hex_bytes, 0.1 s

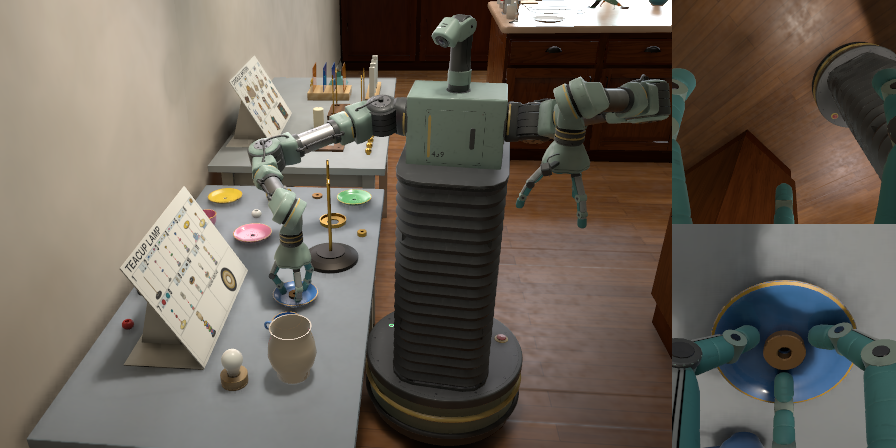R -135 944 1421, 0 100 0, 97 0 -24, 46, tips 0 -31 146, 27 15 147, -27 15 146. L 472 633 1265, 0 100 0, -97 0 24, 142, tips 0 82 147, 71 -41 147, -71 -41 147. Base. Camera 1704, -1 47 89, 100 3 0

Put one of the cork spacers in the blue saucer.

7FE804772800800800AD1800800800800800800800800800800800800800800800000800800800800800800800800800800800800
